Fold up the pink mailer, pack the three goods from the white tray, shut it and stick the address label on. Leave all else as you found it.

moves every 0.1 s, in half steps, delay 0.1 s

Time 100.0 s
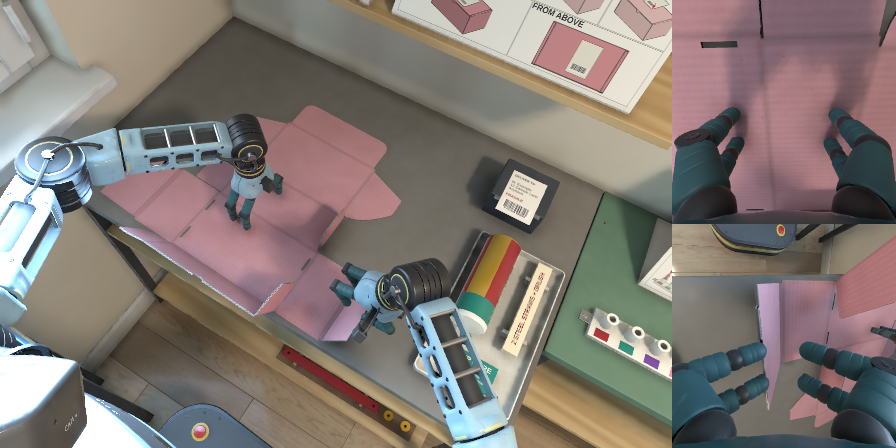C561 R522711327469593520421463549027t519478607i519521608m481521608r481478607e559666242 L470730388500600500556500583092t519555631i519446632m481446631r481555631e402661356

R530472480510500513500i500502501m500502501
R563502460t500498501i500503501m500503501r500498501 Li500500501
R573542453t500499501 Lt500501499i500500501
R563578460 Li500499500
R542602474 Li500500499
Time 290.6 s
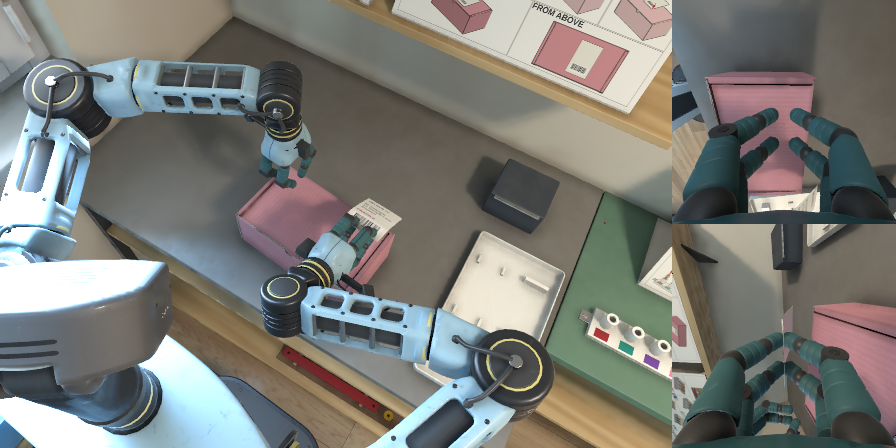C561 R520686349554537576478593470000t518494630i519505631m481506630r481495631e562650281 L489691382503600504559495581011t519514631i519487631m481487631r481513631e411639374

R384514517e374432594
R392524538e370442579
R417524540e391458555
R450516526
hold
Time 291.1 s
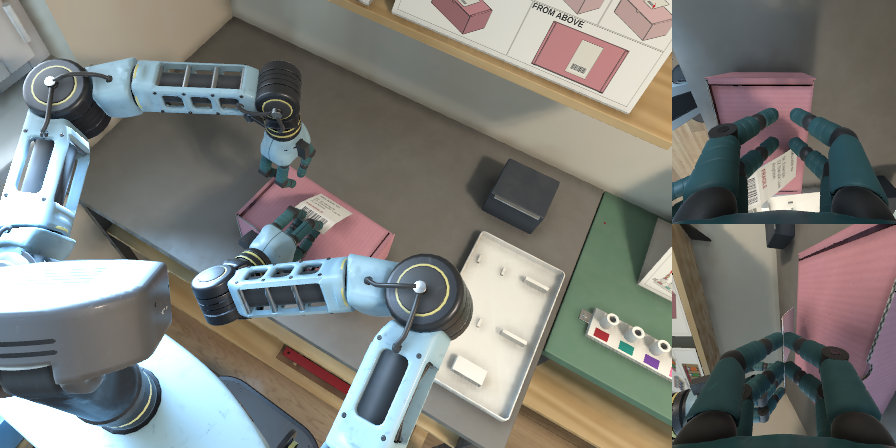C561 R498690355555537575479593470000t518494630i519505631m481506630r481495631e537638300 L489691382503600504559495581011t519514631i519487631m481487631r481513631e411639374

hold
hold
hold
hold
R501502498 L504498495
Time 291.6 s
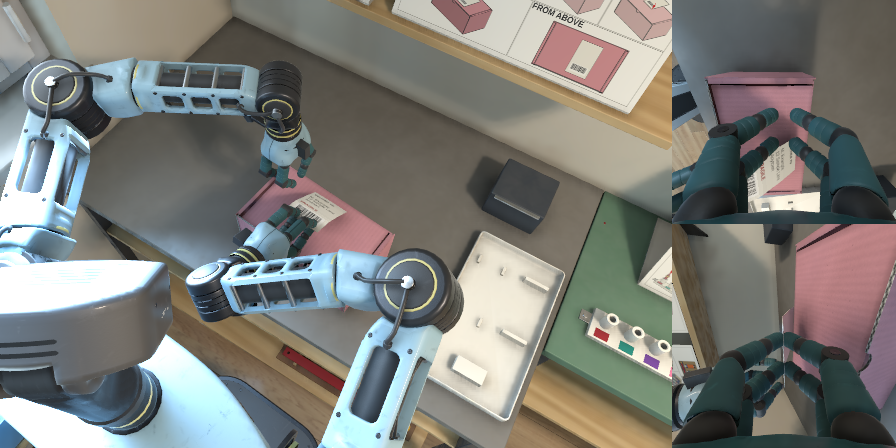C561 R496690355554537575478593470000t518494630i519505631m481506630r481495631e534636302 L489691382503600504559495581011t519514631i519487631m481487631r481513631e411639374

R499516497e488492503 L525500478
R498532495499502502500e477490508 L549502458
R497542492497502503500e473486508 L566508443
R494546489493500506500t500511494m500483490e475488507 L572516440
R493548486488500508500e487498505 L566528443
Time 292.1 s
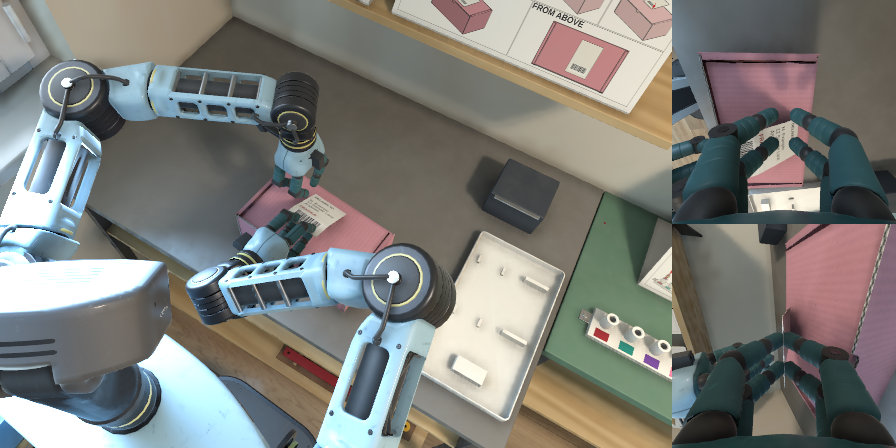C561 R496696355554538575477592469000t518494630i519505631m481506630r481495631e531635302 L497692376503600504559495581011t519514631i519487631m481487631r481513631e417639373

R492544488484500511500e498508504 L557538453
R495532491 L538546468
L519550482
L505544493
L499536497
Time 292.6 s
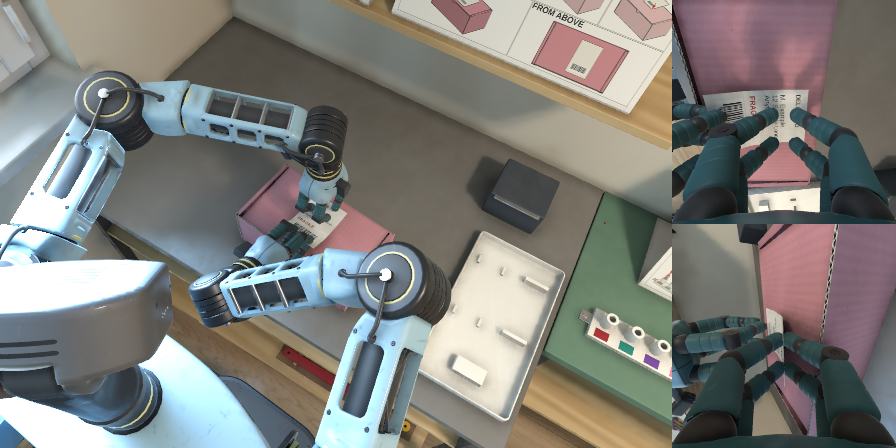C561 R495703353552546572473589463000t518494630i519505630m481505630r481494631e529636303 L506701369502600504559495581011t519514631i519487631m481487631r481513631e428642371

R499500497 L499522497
hold
Lm500499500
Li500499500
hold
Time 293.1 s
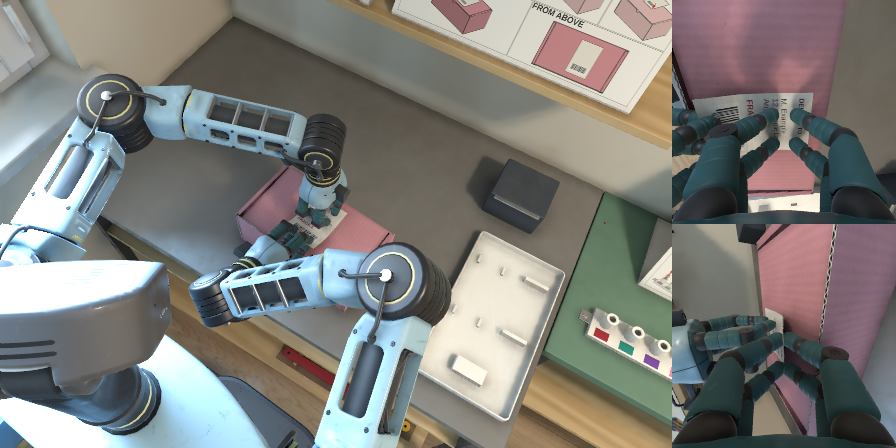C561 R495703353552547571472588462000t518494630i519505630m481505630r481494631e529636303 L506704369503600504559495581010t519514631i519487631m481487630r481513631e428643372

Lm500498501
L501506498
R499500497500500500500 L501512498i500498501m500497501
L501514498
L501514498m500497502
L500516500
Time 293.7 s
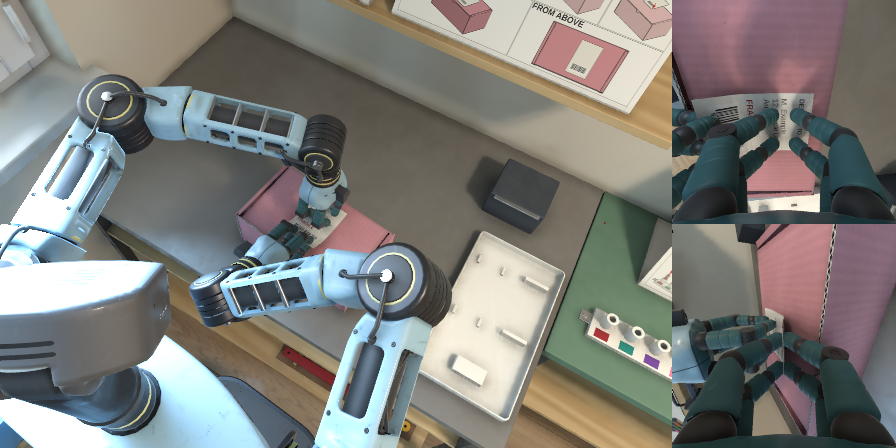C561 R495703353552547571472588462000t518494630i519505630m481505630r481494631e530636303 L506704369503600504559495581010t519514631i519487630m481487630r481513631e428644372

Li500497502m500496502
L502516501
Lm500495502
Li500496503m500495503
Lt500501500
hold
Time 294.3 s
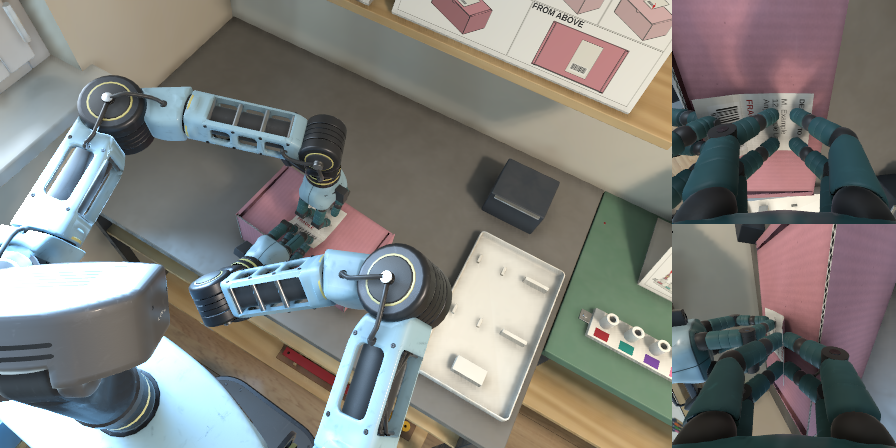C561 R495703353552547571472588462000t518494630i519505630m481505630r481494631e530636303 L506704369503600504559495581010t519513631i519487630m481487630r481513631e428644371

Lm500494503
R499498497t500508496i500487493m500488493r500515492
R499496497t500503499i500495498m500496498r500505498 L500518500i500495503m500494503
R502492496t500499500i500501500m500501500r500499500
R503490497t500497500i500503500m500503500r500497500
R503490497t500495500i500505500m500505500r500495500 Lm500493503
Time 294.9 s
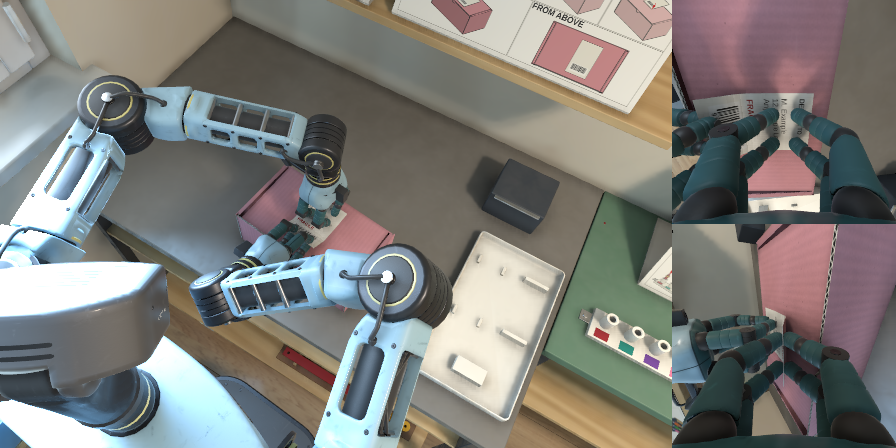C561 R495703353552547571472588462000t518493631i519506631m481507630r481493631e530636303 L506704369503600504559496581011t519514631i519487631m481488631r481513631e428644371

R502492494500494500500t500493500i500509499m500508500r500491499 L502520501i500494503
R498494488500490500500i500509499m500509500r500493500 Lm500492503
R496496485500486500500i500507499m500508501
R493496482500484500500t500498500m500504500 Lm500492503
R490498478500486500500i500503499m500501501 L500518500i500494503m500492503
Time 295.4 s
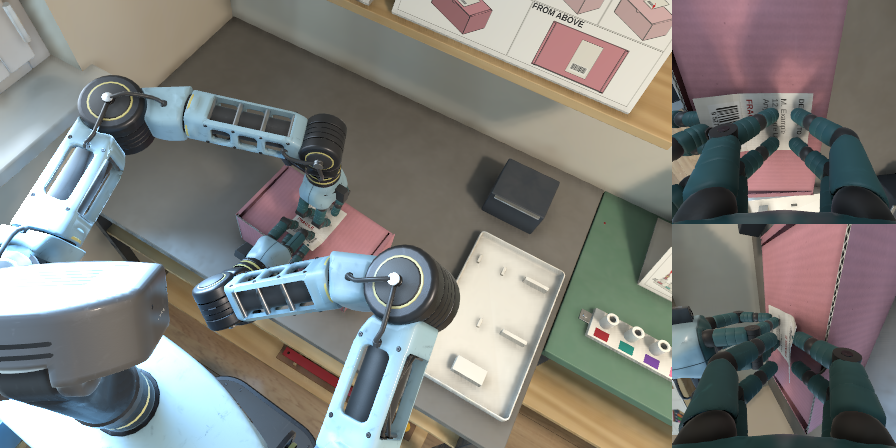C561 R495701353548547574475588461015t518485631i519517632m481517631r481485631e532634302 L506704369503600503559496581011t519514631i519487631m481487631r481513631e429644371

R488498477500488500500 Li500494503
R485496474498492499500i500502498m500499500
R485496474498494499500i500501498
Rm500498500
R492498488500498500500i500499498m500499500
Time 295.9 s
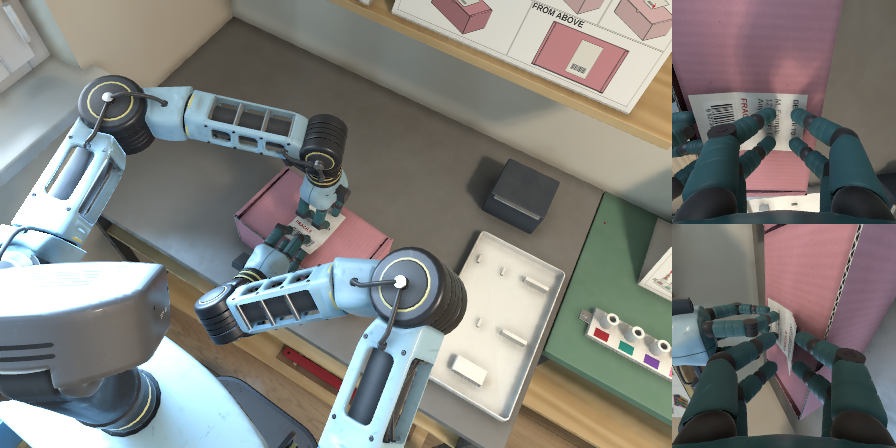C561 R493701349542547578478588459018t518484631i519519631m481517631r481485631e533633301 L506704369503600503559496581014t519514631i519484632m481483632r481513631e429644371

Ri500498500 Li500497501m500498501
Ri500498501 Li500497501
Ri500498501 Li500498501m500498501
Lm500499501
Li500499501m500500501
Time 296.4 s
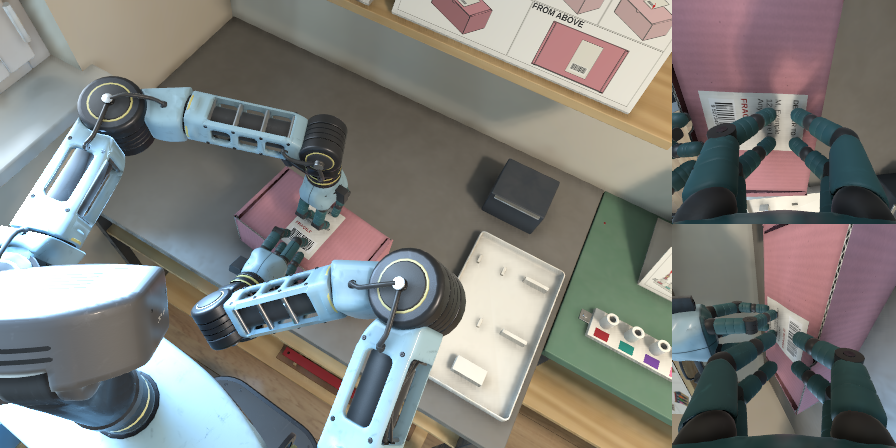C561 R492701348541547578478588459016t518484631i519517631m481516631r481485631e533633301 L506704369503600503559496581014t519514631i519484632m481483632r481513631e429644371

hold
R501500503 Li500499501m500501501
R502502505
L500518504i500500501m500502501
hold
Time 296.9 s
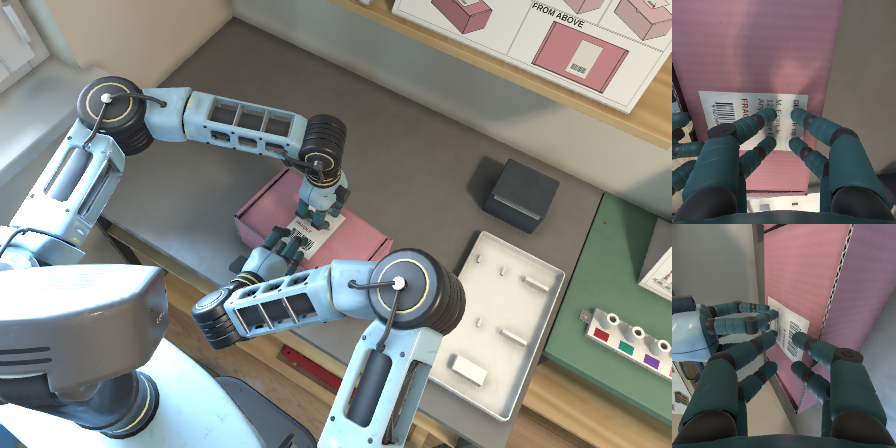C561 R492701349541547578478588459016t518484631i519516631m481516631r481485631e533633301 L506704368503600503559496581013t519514631i519485631m481484632r481513631e429644371

Li500500501m500503501
L500520504
Lm500503500
R506496492495504502500t500490500i500509500m500510500r500490500 Li500501500m500504500
R518486473487512510500
R530478456478520515500m500508500
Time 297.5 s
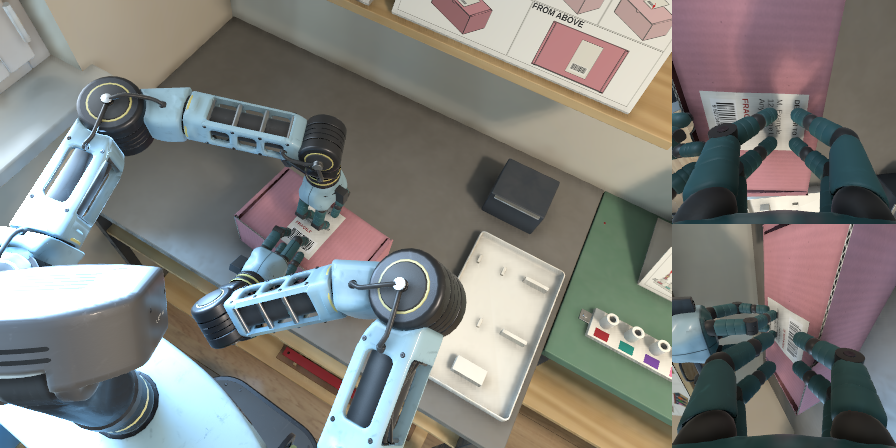C561 R492700348542548577477588458024t518480631i519520631m481520631r481481631e533633301 L506704368503600503559496581012t519514631i519486631m481485632r481513631e428644371

R537474444473526517500i500504500 Lm500504500
R547472446470524520500t500491500i500510500m500510500r500490500 L500514504
R564470453466518522500t500488500i500512500m500512500r500488500e586486428 L500504500503502499500
R581470463466510524500i500511500 L498492495
R590468467465504526500 L497482492503504499500m500504499
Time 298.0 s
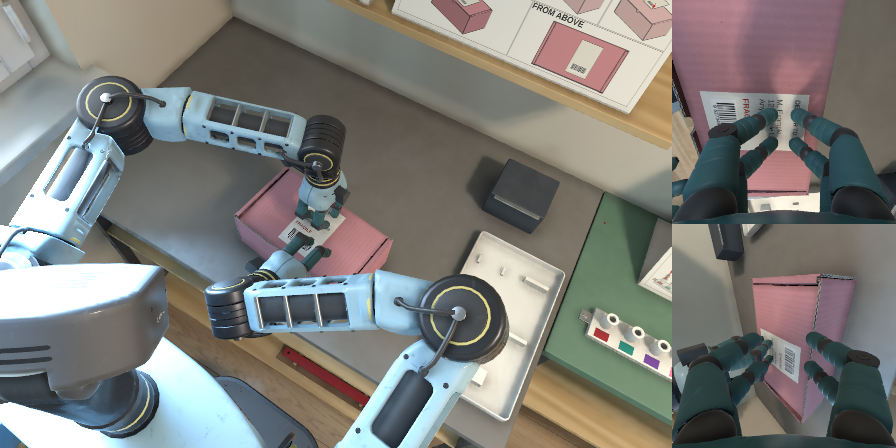C561 R502695337544568559459574446050t518466631i519533631m481533631r481467631e545631293 L506704368503600503559496580012t519514631i519486631m481486632r481513631e428644372

R595468467465502526500 L490476483
R596468463467500527500 L481480472m500499500
R599472458467500527500 L476490466m500498500
R603476457467500527500 L472498464m500497500
R606480456467502525500 L476506470
